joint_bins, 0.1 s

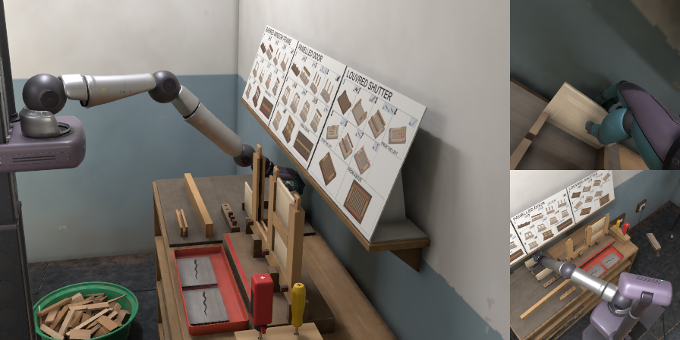R joints -15 92 -18 43 34 -8 -8, 832 95 848, 32 -2 -95, 95 -5 32, 11, tips 16 37 124, 22 62 124, 3 62 123, -10 40 66, -21 39 59. Torso joints 840. Camera 156 -1708 1653, 27 90 -35, 96 -28 3

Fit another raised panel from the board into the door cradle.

129 122 131 135 124 127 128 0 128 128 128 128 128 128 128 128 128 128 128 128 128 128 128 128
